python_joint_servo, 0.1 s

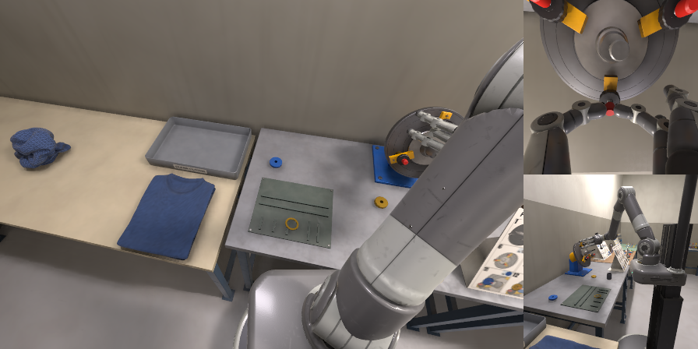R joints 35 26 -25 119 99 67 113, 571 -431 1174, 93 -16 -34, 18 98 2, 10, tips 0 -19 157, 30 97 176, 0 15 159, -30 95 176. Torso joints 834. Base. Head 0 54. Camera 13 157 1694, 59 0 -81, 0 -100 0
arm.servo_j([0.615, 0.454, -0.432, 2.077, 1.726, 1.170, 1.976])
arm.gripper.move(0.010)
arm.move_thumb(0.000, -0.019, 0.157)
arm.move_index(0.030, 0.097, 0.176)
arm.move_middle(0.000, 0.015, 0.159)
arm.move_ring(-0.030, 0.095, 0.176)
torso.move(0.834)
base.move(0.000, 0.000, 0.000)
head.move(-0.001, 0.940)

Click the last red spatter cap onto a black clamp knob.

arm.servo_j([0.612, 0.463, -0.429, 2.068, 1.735, 1.166, 1.977])
arm.gripper.move(0.000)
arm.move_thumb(0.000, -0.013, 0.154)
arm.move_middle(0.000, 0.005, 0.154)
arm.move_ring(-0.030, 0.094, 0.176)
